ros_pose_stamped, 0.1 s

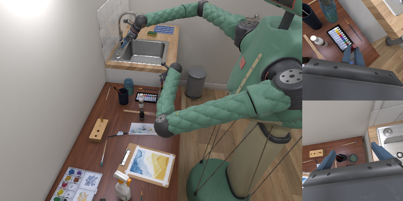R 809 -580 436, 61 -5 -79, -9 -100 0, 109. L 519 -421 224, 34 -52 -79, -83 -55 0, 12. Base. Camera 635 842 1130, -2 -75 -66, -100 1 2
right_pose: {position: {x: 0.8095, y: -0.5802, z: 0.4361}, orientation: {x: 0.945, y: -0.040, z: 0.325, w: 0.014}}
right_gripper: {position: 0.1087}
left_pose: {position: {x: 0.5195, y: -0.4208, z: 0.2237}, orientation: {x: 0.833, y: -0.447, z: 0.288, w: 0.155}}
left_gripper: {position: 0.0120}
base: {forward: 0.0000, left: 0.0000, turn_left: 0.000}

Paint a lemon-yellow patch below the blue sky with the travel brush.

right_pose: {position: {x: 0.8094, y: -0.5801, z: 0.4361}, orientation: {x: 0.945, y: -0.040, z: 0.325, w: 0.014}}
left_pose: {position: {x: 0.5155, y: -0.4158, z: 0.2243}, orientation: {x: 0.832, y: -0.447, z: 0.289, w: 0.155}}
left_gripper: {position: 0.0002}
base: {forward: -0.0001, left: 0.0000, turn_left: 0.000}
